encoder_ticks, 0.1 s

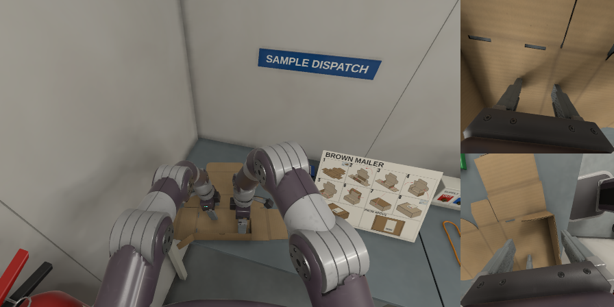R joints -22 51 13 89 0 27 -66, 461 -23 110, 0 0 -100, -100 2 0, 92. L joints -5 70 22 53 22 37 -103, 547 93 17, 0 -23 -97, 100 -1 0, 60. Torso joints 777. Base. Camera 20 3 877, 72 3 -69, 4 -100 0
1793,2627,2200,3059,2045,2354,1292,92,1988,2843,2300,2646,2301,2464,870,60,777,0,0,2048

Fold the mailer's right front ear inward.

1813,2651,2186,3022,2049,2386,1370,60,1988,2863,2299,2633,2307,2460,864,60,776,0,0,2048
